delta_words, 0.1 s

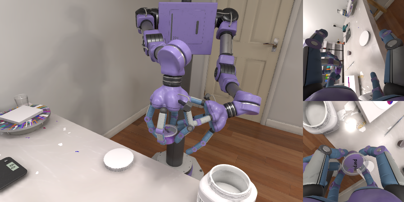R 57 407 576, -5 99 -16, -91 1 41, 50, tips 0 -36 176, 36 0 176, 1 34 175, -32 1 174. L 123 434 693, -94 34 -2, 13 44 89, 195, tips 0 110 179, 110 0 179, 2 -111 178, -110 0 179. Camera 637, 0 43 90, 100 -1 0

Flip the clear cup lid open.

R right 1 down 1 tipaway 0 close 15t500515494i472501485m503476487r517498493 L left 2 down 10 near 2 tipnear 1t500500500m505494497
